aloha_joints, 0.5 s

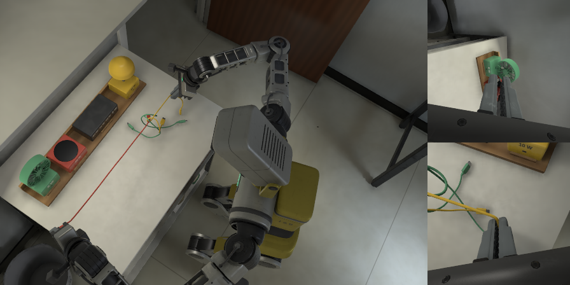R joints 55 83 -54 125 -102 68 -158, 418 -311 134, 43 16 -89, 34 -94 0, 4. L joints 66 57 -30 96 72 -81 82, 566 323 311, 70 -26 -66, 52 -45 73, 7. Torso joints 330. Base. Camera 214 473 1516, 0 -42 -91, -96 -27 12
[1.147, 0.994, -0.525, 1.684, 1.263, -1.422, 1.434, 0.06, 0.953, 1.454, -0.937, 2.186, -1.785, 1.183, -2.750, 0.03, 0.330, 0.000, 0.000, 0.000]

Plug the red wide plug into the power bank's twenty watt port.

[1.153, 0.997, -0.526, 1.677, 1.259, -1.432, 1.429, 0.00, 0.953, 1.455, -0.937, 2.180, -1.791, 1.195, -2.747, 0.05, 0.331, 0.000, 0.000, 0.000]
